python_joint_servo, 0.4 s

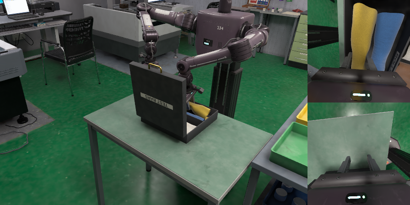R joints 117 64 -129 125 -72 1 57, 379 -276 129, 0 0 -100, -100 0 0, 52. L joints 91 11 -115 95 -67 20 85, 342 13 57, -37 0 -93, 93 3 -37, 39. Torso joints 710. Base. Camera 1467 732 797, -65 -58 -48, -67 74 1
right.servo_j([2.038, 1.118, -2.252, 2.174, -1.248, 0.014, 0.992])
right.gripper.move(0.052)
left.servo_j([1.595, 0.197, -2.013, 1.662, -1.177, 0.354, 1.476])
left.gripper.move(0.039)
torso.move(0.710)
base.move(0.000, 0.000, 0.000)

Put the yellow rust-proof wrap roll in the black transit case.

left.servo_j([1.590, 0.207, -2.024, 1.731, -1.140, 0.206, 1.533])
left.gripper.move(0.031)
